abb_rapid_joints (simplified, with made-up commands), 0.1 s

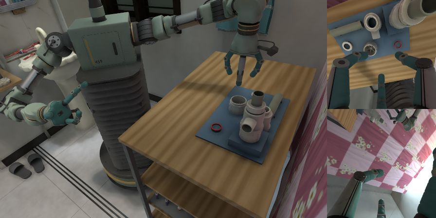R joints 38 47 -47 120 -42 9 99, 503 -56 989, 44 86 24, -14 -20 97, 126, tips 0 -2 143, 96 55 128, -88 50 136. L joints 126 64 -110 75 -128 135 -68, 467 512 1015, -1 -1 -100, 88 -47 0, 71, tips 0 44 147, 37 -22 147, -37 -22 147. Torso joints 244. Base. Camera 1066 215 1399, -78 2 -63, 11 99 -10
T_ROB_R: MoveAbsJ [37.9,47.1,-46.6,119.8,-42.4,8.5,98.9], v10, fine, tool0;
T_ROB_R: g_MoveTo 126.3;
T_ROB_R: Set_thumb [0.0,-2.3,142.7];
T_ROB_R: Set_index [95.6,55.2,128.5];
T_ROB_R: Set_middle [-87.5,50.2,136.0];
T_ROB_L: MoveAbsJ [125.7,63.8,-109.6,75.1,-128.5,135.2,-68.4], v10, fine, tool0;
T_ROB_L: g_MoveTo 70.8;
T_ROB_L: Set_thumb [0.0,43.6,146.8];
T_ROB_L: Set_index [37.3,-21.7,146.5];
T_ROB_L: Set_middle [-37.4,-22.0,146.8];
Set_torso [244.3];
Set_base [0.0,0.0,0.0];

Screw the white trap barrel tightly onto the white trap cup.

T_ROB_R: MoveAbsJ [41.0,36.1,-52.6,116.1,-34.0,-5.5,106.1], v500, fine, tool0;
T_ROB_R: g_MoveTo 126.6;
T_ROB_R: Set_index [96.8,55.7,126.8];
T_ROB_R: Set_middle [-87.5,49.9,136.0];
T_ROB_L: MoveAbsJ [122.3,62.5,-109.1,65.5,-129.5,132.5,-64.2], v400, fine, tool0;
T_ROB_L: g_MoveTo 71.2;
T_ROB_L: Set_thumb [0.0,43.7,146.5];
T_ROB_L: Set_index [37.8,-22.2,146.8];
T_ROB_L: Set_middle [-37.6,-22.3,147.0];
Set_base [0.0,-0.1,0.0];
